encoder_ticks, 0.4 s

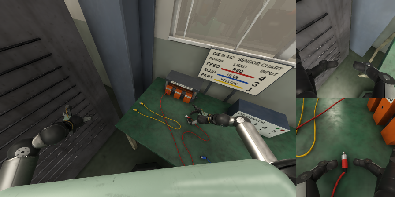R joints -13 41 14 93 -62 -6 104, 484 -368 18, 53 51 -68, 76 -64 12, 32, tips 0 -26 129, 23 103 129, 0 24 131, -23 103 129. L joints -23 32 23 135 -53 -53 155, 477 369 167, 75 6 -66, 0 -100 -9, 31, tips 0 25 129, 23 -102 129, 0 -24 131, -23 -103 129. Torso joints 767. Base. Camera 129 -8 719, 63 -6 -77, -9 -100 0
1902,2510,2210,3104,1340,1983,3229,32,0,-26,129,23,103,129,0,24,131,-23,103,129,1788,2414,2314,3585,1448,1451,3815,31,0,25,129,23,-102,129,0,-24,131,-23,-103,129,767,0,0,2048

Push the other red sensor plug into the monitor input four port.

1908,2506,2199,3084,1348,1986,3213,33,0,-26,130,23,103,129,0,24,131,-23,103,129,1787,2414,2314,3586,1448,1451,3814,32,0,25,129,23,-102,129,0,-24,131,-23,-103,129,767,0,0,2048
